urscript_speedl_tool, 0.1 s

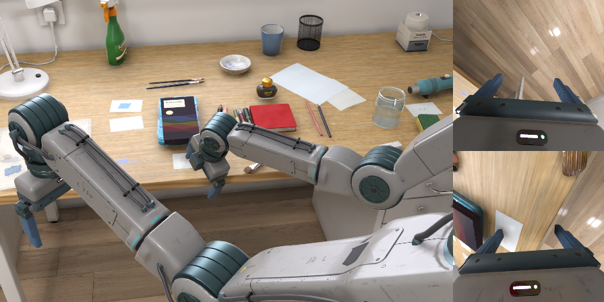R -52 886 1017, -23 90 36, 48 43 -76, 110. L -276 680 657, 0 100 0, -59 0 -80, 110. Camera 874, 1 62 78, 100 -1 0

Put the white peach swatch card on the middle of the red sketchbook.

speedl(in_tool([0.000, 0.000, 0.000, 0.00, 0.00, 0.00]), a=5) # right
rq_move(0) # right
speedl(in_tool([0.000, 0.000, 0.000, 0.00, 0.00, 0.00]), a=5) # left
rq_move(0) # left
